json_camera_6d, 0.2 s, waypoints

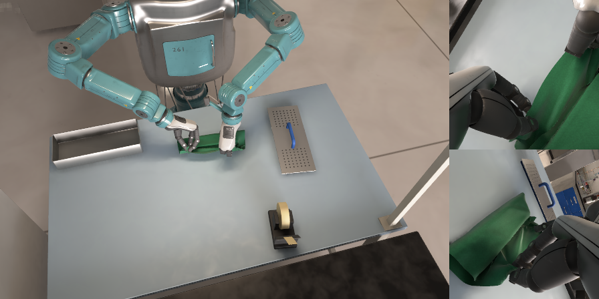R -121 -10 1290, 10 80 59, 97 -22 13, 0, tips 14 37 125, 20 49 125, 5 47 125. L 8 -8 1304, 4 29 96, 10 -95 28, 0, tips 16 -40 125, 21 -57 125, 4 -50 126. Base. Camera 1935, -1 -57 -82
{"right": {"position": [-0.121, -0.010, 1.290], "rotation": [-0.234, -0.553, 0.799, 0.967, -0.218, 0.132], "gripper": 0.000, "thumb": [0.014, 0.037, 0.125], "index": [0.020, 0.049, 0.125], "middle": [0.005, 0.047, 0.125]}, "left": {"position": [0.008, -0.008, 1.304], "rotation": [-0.994, -0.082, 0.071, 0.099, -0.954, 0.283], "gripper": 0.000, "thumb": [0.016, -0.040, 0.125], "index": [0.021, -0.057, 0.125], "middle": [0.004, -0.050, 0.126]}, "base": [0.000, 0.000, 0.000]}

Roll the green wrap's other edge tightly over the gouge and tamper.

{"right": {"position": [-0.121, -0.010, 1.290], "rotation": [-0.234, -0.553, 0.799, 0.967, -0.217, 0.133], "gripper": 0.000, "thumb": [0.016, 0.054, 0.119], "index": [0.020, 0.038, 0.120], "middle": [0.004, 0.044, 0.123]}, "left": {"position": [0.008, -0.008, 1.304], "rotation": [-0.994, -0.081, 0.070, 0.098, -0.953, 0.286], "gripper": 0.000, "thumb": [0.015, -0.046, 0.124], "index": [0.021, -0.052, 0.125], "middle": [0.004, -0.046, 0.125]}, "base": [0.000, 0.000, 0.000]}
